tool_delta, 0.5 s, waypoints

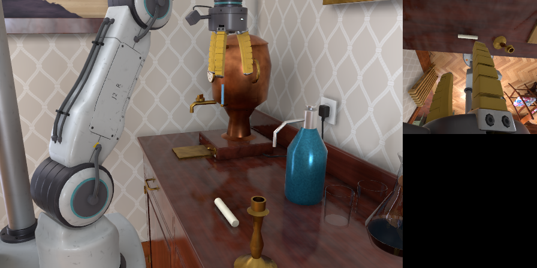R 60 107 852, 0 100 0, 61 0 -79, 74. Camera 486, 0 29 96, 100 1 0

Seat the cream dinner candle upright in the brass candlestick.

R510472504500500480496
